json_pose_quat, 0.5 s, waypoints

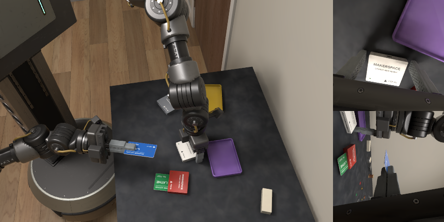R 516 -34 134, 89 45 1, -16 31 94, 0. L 626 130 13, 0 0 -100, 82 -57 0, 84. Camera 894 -314 955, -37 44 -82, 80 60 -4
{"right": {"position": [0.516, -0.034, 0.134], "rotation": [0.471, 0.259, 0.656, 0.530], "gripper": 0.000}, "left": {"position": [0.626, 0.130, 0.013], "rotation": [0.001, -0.887, -0.461, -0.002], "gripper": 0.084}}

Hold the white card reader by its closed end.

{"left": {"position": [0.626, 0.130, 0.014], "rotation": [0.000, -0.887, -0.461, -0.002], "gripper": 0.034}}
